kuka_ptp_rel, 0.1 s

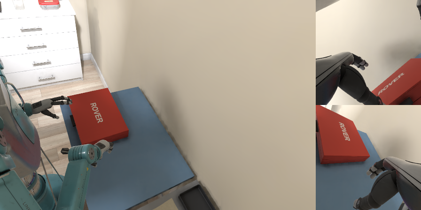R joints 11 60 -42 134 25 -58 36, 339 -209 154, 1 0 -100, 89 46 0, 70, tips 15 4 124, 21 89 125, 4 90 125. L joints 12 45 -93 119 -82 -82 106, 289 131 151, 76 -10 -64, -64 8 -77, 96, tips 15 12 123, 21 -105 124, 4 -106 126. Torso joints 412. Base. Camera 180 -635 986, 49 49 -72, 81 -57 16

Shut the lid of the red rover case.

END
